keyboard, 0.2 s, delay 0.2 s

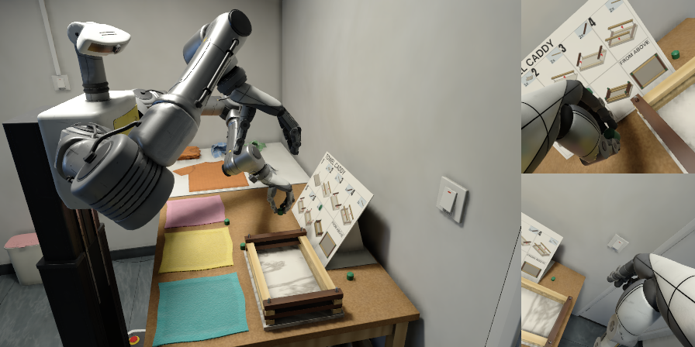R 4 256 751, 0 100 0, 100 0 4, 104, tips 9 -10 133, 25 112 135, 7 113 135, -11 113 131. L 56 634 1155, 0 100 1, -99 0 -13, 14, tips 16 -35 134, 25 -64 135, 6 -67 135, -11 -61 131. Base. Camera 771, -1 39 92, 100 2 0

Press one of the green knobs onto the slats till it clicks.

L> d20 f1 s15 x14 thumb -1 2 1
